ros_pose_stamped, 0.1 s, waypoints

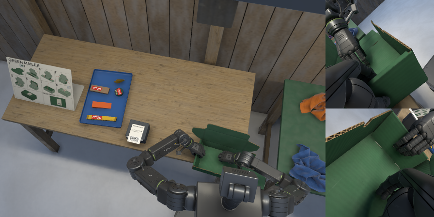R 397 -61 819, 9 -12 -99, 30 95 -9, 40, tips 13 13 105, 17 66 106, 3 66 105, -10 66 102, -23 67 92. L 416 114 841, -6 -3 -100, 22 97 -4, 16, tips 14 -33 104, 18 -61 105, 3 -62 104, -11 -61 101, -23 -59 92. Base. Camera -121 225 2594, 43 6 -90, 8 -100 -2
right_pose: {position: {x: 0.3973, y: -0.0614, z: 0.8186}, orientation: {x: 0.149, y: 0.986, z: -0.054, w: 0.055}}
right_gripper: {position: 0.0403}
right_thumb: {thumb_x: 0.0126, thumb_y: 0.0131, thumb_z: 0.1046}
right_index: {index_x: 0.0169, index_y: 0.0664, index_z: 0.1058}
right_middle: {middle_x: 0.0034, middle_y: 0.0656, middle_z: 0.1051}
right_ring: {ring_x: -0.0104, ring_y: 0.0661, ring_z: 0.1024}
right_little: {little_x: -0.0234, little_y: 0.0672, little_z: 0.0920}
left_pose: {position: {x: 0.4158, y: 0.1136, z: 0.8412}, orientation: {x: -0.112, y: -0.993, z: 0.019, w: 0.029}}
left_gripper: {position: 0.0160}
left_thumb: {thumb_x: 0.0140, thumb_y: -0.0325, thumb_z: 0.1036}
left_index: {index_x: 0.0176, index_y: -0.0607, index_z: 0.1047}
left_middle: {middle_x: 0.0032, middle_y: -0.0616, middle_z: 0.1039}
left_ring: {ring_x: -0.0106, ring_y: -0.0614, ring_z: 0.1013}
left_little: {little_x: -0.0229, little_y: -0.0592, little_z: 0.0917}
base: {forward: 0.0000, left: 0.0000, turn_left: 0.000}

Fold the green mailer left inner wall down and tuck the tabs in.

right_pose: {position: {x: 0.3983, y: -0.0625, z: 0.8078}, orientation: {x: 0.144, y: 0.986, z: -0.063, w: 0.052}}
right_gripper: {position: 0.0402}
right_thumb: {thumb_x: 0.0126, thumb_y: 0.0135, thumb_z: 0.1046}
right_index: {index_x: 0.0191, index_y: 0.0679, index_z: 0.1059}
right_middle: {middle_x: 0.0034, middle_y: 0.0659, middle_z: 0.1051}
right_ring: {ring_x: -0.0104, ring_y: 0.0654, ring_z: 0.1023}
right_little: {little_x: -0.0233, little_y: 0.0675, little_z: 0.0911}
left_pose: {position: {x: 0.4140, y: 0.1119, z: 0.8211}, orientation: {x: -0.115, y: -0.993, z: -0.001, w: 0.038}}
left_gripper: {position: 0.0020}
left_thumb: {thumb_x: 0.0174, thumb_y: -0.0622, thumb_z: 0.0870}
left_index: {index_x: 0.0174, index_y: -0.0414, index_z: 0.0999}
left_middle: {middle_x: 0.0041, middle_y: -0.0529, middle_z: 0.1029}
left_ring: {ring_x: -0.0103, ring_y: -0.0588, ring_z: 0.1012}
left_little: {little_x: -0.0231, little_y: -0.0578, little_z: 0.0917}
base: {forward: -0.0002, left: 0.0001, turn_left: 0.000}
